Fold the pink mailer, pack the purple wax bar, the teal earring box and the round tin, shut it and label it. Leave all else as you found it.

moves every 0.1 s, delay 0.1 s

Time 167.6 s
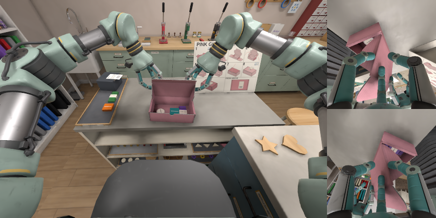C546 R535572359458591504481496402036t500474647i522513646m477512646e606535306 L491572362541591498495504600036t500526647i522487646m477488646e416534316 E500545

R495510477517498497500i489498497e519505486 L501511476517502501500
R495512478517498496500 L501512477518502501500m502497501
R496513479516501497500 L500513478516499500500
R500513482508515502500 L496514482507485496500i490502497
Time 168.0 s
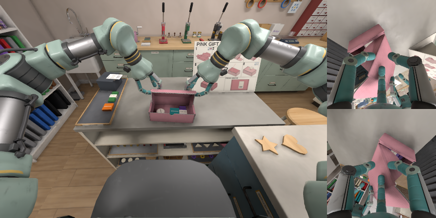C546 R534575353462590520483515403035t500474647i522513646m478512646e613536301 L491575356540590515498485599035t500526647i522488646m478488646e407536313 E500545

R505514485498530508500m500503501 L493514486497470492500
R508512489490539513500i491499497 L490513491488461489500m501496500
R509511492486540515500 L490511493484460488500i492500498
R509508495485539515500i495502499 L490508495483461487500i494498499
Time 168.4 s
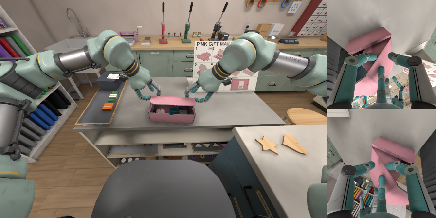C546 R536580349464588532460517410032t500474647i518510645m478514647e618540297 L489579352540588527474483595032t500526647i518490645m478486647e401541311 E500545

R508506496485537514500i497503500m500499500 L491506497484463488500i497497500
R505503497489527510500i500505502 L494504498488473491500i500495502m501501500
Ri503505502 L496502498i503494502m500502500
Ri505506503 Li505494503m499503500
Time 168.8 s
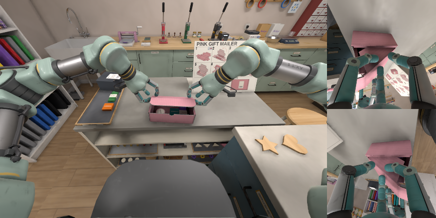C546 R539582348464587533427496431030t500474647i514509644m478514647e621544296 L486582351540587528438504578030t500526647i514491644m479484647e398545310 E500545

Ri506506503 Li506494502
Ri506505502 Li506494502
Ri505505502 Li505495502m500501499
R500499499500501500500i504504501m500499499 Li504496501
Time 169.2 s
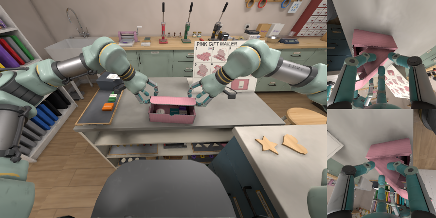C546 R539582348464587533424493435034t500474647i519513646m478513647e621544296 L485582351540587527434507575034t500526647i519487646m477487647e398546309 E500545

L502492501504509503500t500507500i510493501m494496499
L504481506511526508500i511493500
Ri501501500 L504469505509528507500t500507500i510494500m493495500
L499461498498512500500t500510500i508497499m491495500
